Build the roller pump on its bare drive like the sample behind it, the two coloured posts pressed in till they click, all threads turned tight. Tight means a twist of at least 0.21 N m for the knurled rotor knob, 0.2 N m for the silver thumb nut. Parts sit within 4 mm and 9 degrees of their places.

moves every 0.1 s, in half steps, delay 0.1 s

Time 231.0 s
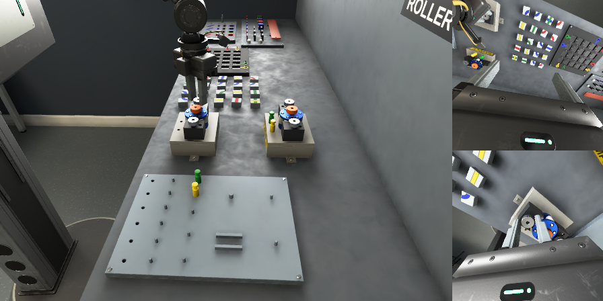C538 R480593420500600500580500441031e458493369 L497532467500600500496500600110e438458491

R500500500500368500500e500500500
R498500500500368500500e500500498
R498500500500370500500e500500498
R500500500500366500500e498496500
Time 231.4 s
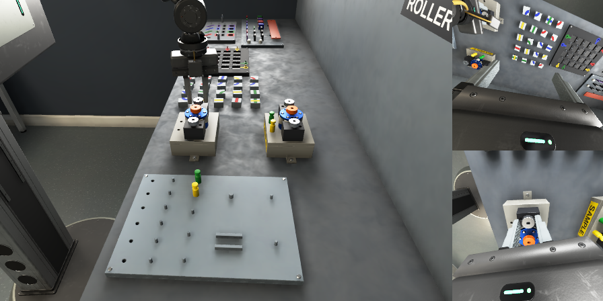C538 R480593420500600500597500525031e458493369 L497532467500600500496500600110e438458491

R500498500500368500500e500500500
R500500500500396500500
R500500500500442500500
hold
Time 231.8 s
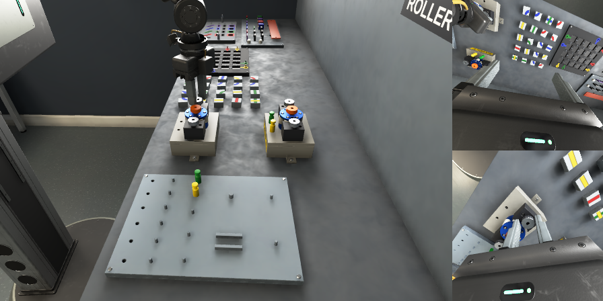C538 R480593420500600500555500584031e458492369 L497532467500600500496500600110e438458491

hold
hold
R500500500500500500469
hold
hold
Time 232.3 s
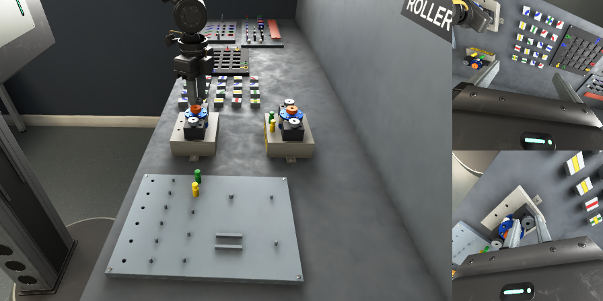C538 R480593420500600500548500588025e457492370 L497532467500600500496500600110e438458491

hold
R498500498500528500500
R498500498500574500500
R498500498500612500500
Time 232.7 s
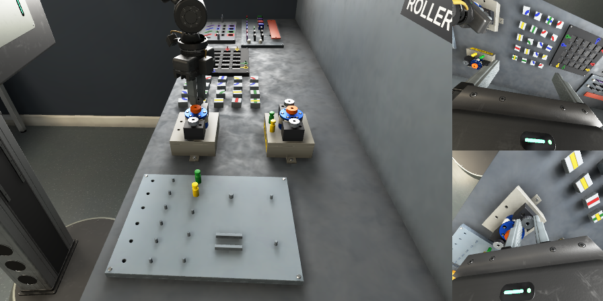C538 R480593420500600500557500582024e458492370 L497532467500600500496500600110e438458491

R498500498500630500500
R498500498500634500500
R498498498500634500500
R498498498500632500500
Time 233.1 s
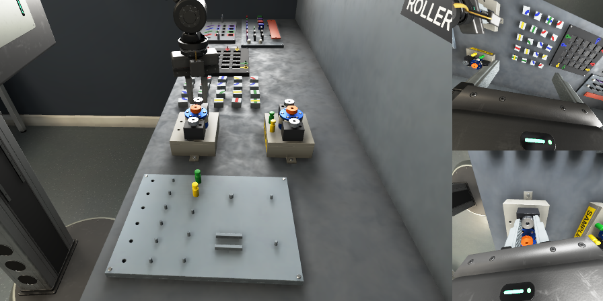C538 R480593420500600500599500511024e460498367 L497532467500600500496500600110e438458491

R498498498500632500500e506520491
R496498497500634500500e503508496
R496498497500634500500e500500498
R496498497500634500500e500500498
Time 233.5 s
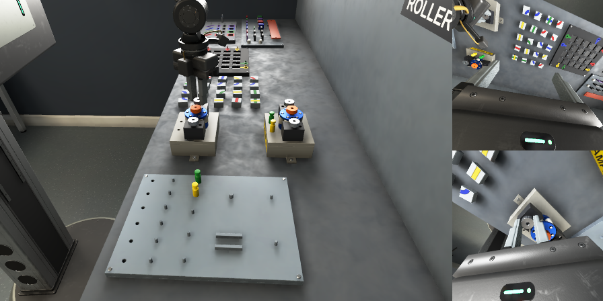C538 R480593420500600500571500430024e461502366 L497532467500600500496500600110e438458491

R496498499500634500500e500500500
R496498499500632500500e500500500
R496498499500634500500e500498502
R496498499500632500500e500500500
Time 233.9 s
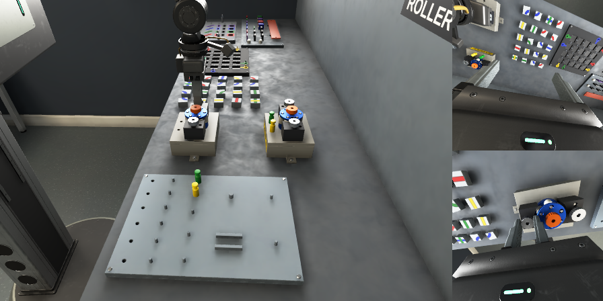C538 R480593420500600500489500401024e461503365 L497532467500600500496500600110e438458491

R496498499500632500500e500500500
R496498499500632500500e500498500
R496498499500632500500e500500500
R496498499500632500500e500500502
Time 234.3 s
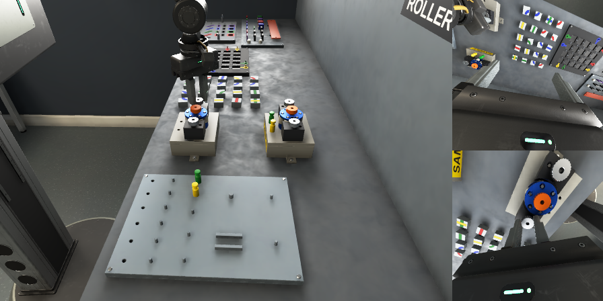C538 R480593420500600500423500436024e461503366 L497532467500600500496500600110e438458491

R498498502500632500500e498494500
R498498502500634500500e500502498
R498498502500634500500e500500498
R498498502500632500500e500500498
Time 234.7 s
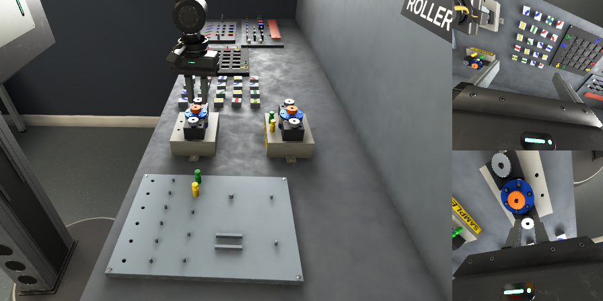C538 R480593420500600500405500531024e461503366 L497532467500600500496500600110e438458491

R498498500500632500500e500498498
R498498500500604500500
R498498500500560500500
hold
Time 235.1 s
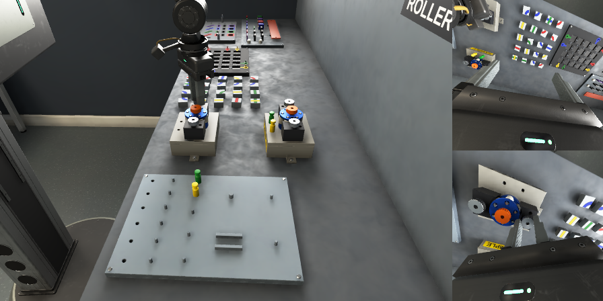C538 R480593420500600500450500586024e461503365 L497532467500600500496500600110e438458491

hold
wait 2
R500498500500500500510
R500498500500500500507
hold
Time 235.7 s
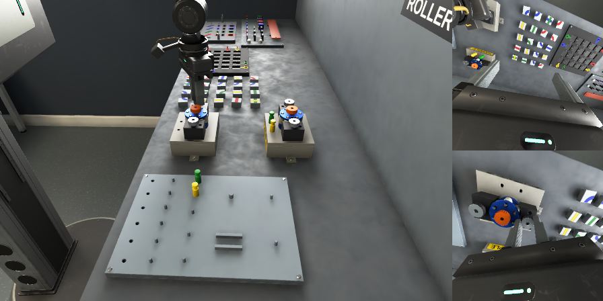C538 R480593420500600500457500590028e461504365 L497532467500600500496500600110e438458491

hold
R498500500500492500500
R500500500500450500500
R500500500500404500500e493472507
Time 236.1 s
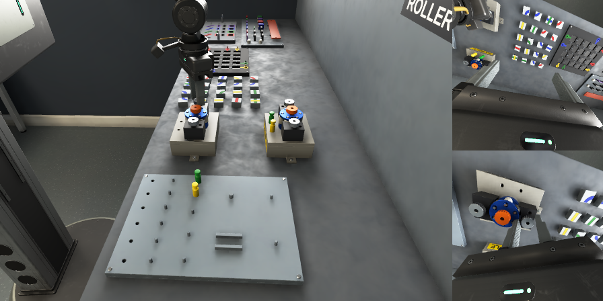C538 R480593420500600500456500590031e461504365 L497532467500600500496500600110e438458491

R500498500500374500500
R498498500500370500500
R498498500500368500500
R500500500500368500500e488464512
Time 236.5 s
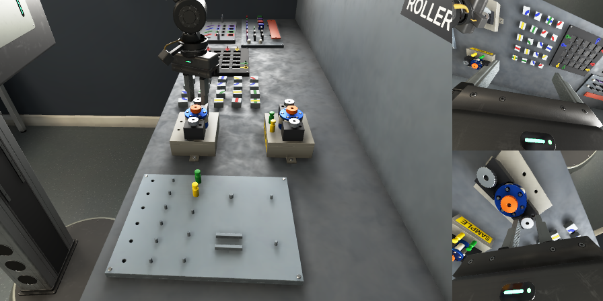C538 R480593420500600500412500547031e460498367 L497532467500600500496500600110e438458491

R500500500500370500500
R500500500500368500500e493480507
R500498500500368500500e500498498
R500500500500368500500e501500496
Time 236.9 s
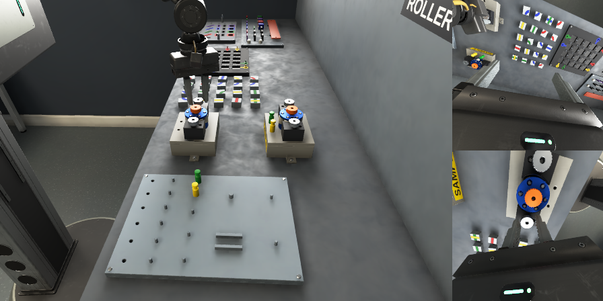C538 R480593420500600500413500451031e458493370 L497532467500600500496500600110e438458491

R500500498500368500500e498494500
R500500498500370500500e500500500
R500498500500368500500e502504498
R500500502500368500500e502506498
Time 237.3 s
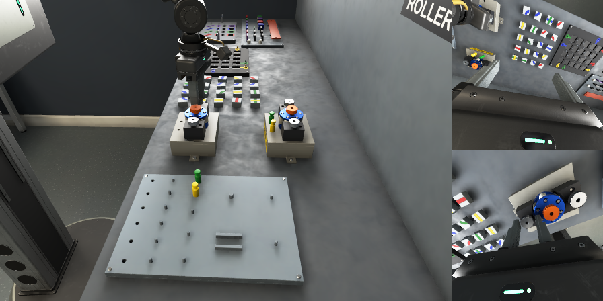C538 R480593420500600500483500401031e458492369 L497532467500600500496500600110e438458491

R500500500500370500500
R500500500500368500500e498496500
R500498500500370500500e501500496
R498500500500370500500e503506494
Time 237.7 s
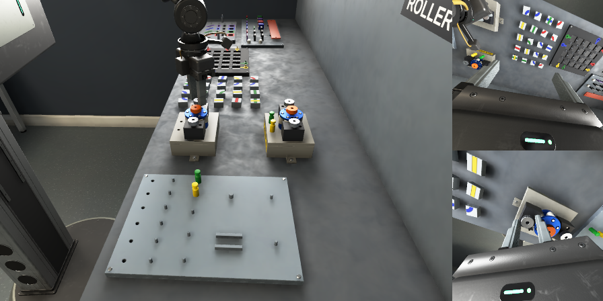C538 R480593420500600500566500425031e458492370 L497532467500600500496500600110e438458491

R500500500500368500500e500498500
R500502500500368500500e500500500
R500500500500366500500e500500500
R498500500500368500500e502506498
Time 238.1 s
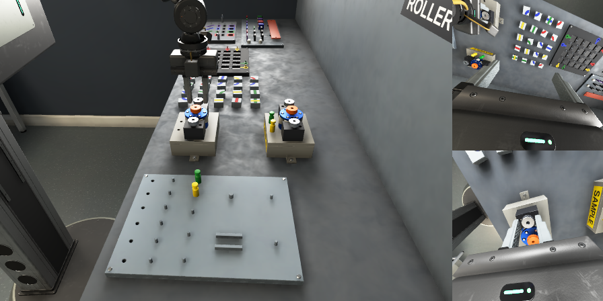C538 R480593420500600500600500504031e458492369 L497532467500600500496500600110e438458491

R500498500500368500500
R500500500500376500500
R500500498500418500500
R498500500500462500500
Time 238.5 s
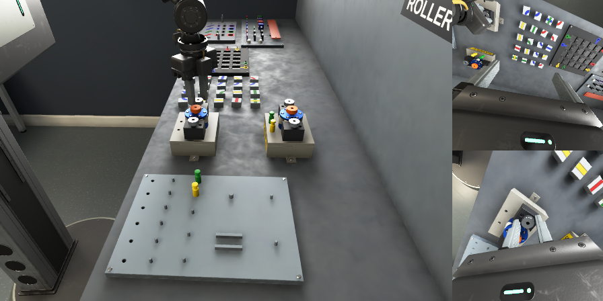C538 R480593420500600500569500572031e457491370 L497532467500600500496500600110e438458491

hold
hold
hold
R500498500500500500469
hold
